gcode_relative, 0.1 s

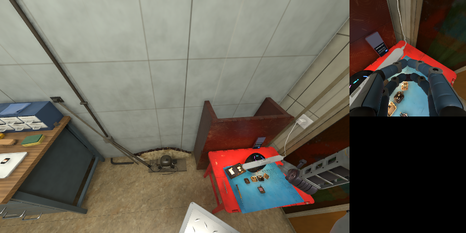R 860 -246 206, 73 -19 -66, -25 -97 0, 0, tips 18 -7 146, 18 6 146, -18 13 148, -18 -11 148. Base. Camera 239 230 965, 61 35 -71, 50 -87 0

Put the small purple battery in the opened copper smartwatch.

G91 G1 X-4.2 Y2.0 Z-20.9 A0.0 B0.1 C-0.2 S0.0
